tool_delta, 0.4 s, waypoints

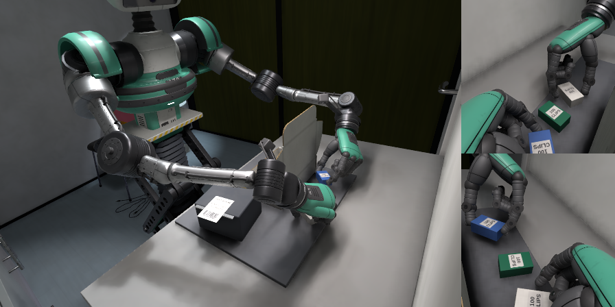R 138 432 478, -1 91 41, 100 -4 9, 28, tips 15 17 124, 15 76 126, 6 44 74, -10 40 66, -21 39 60. L 209 414 593, -58 80 -14, -20 3 98, 27, tips 15 -16 124, 16 -73 125, 6 -44 71, -10 -40 63, -21 -39 57. Base. Camera 1321, -5 47 88, 99 11 0

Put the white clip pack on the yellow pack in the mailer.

R500500500t499500500i500500500m500500499r500500499l500500500 L503500490499500501485t501485498i501512498m500500496r500500497l501499498 B500500500
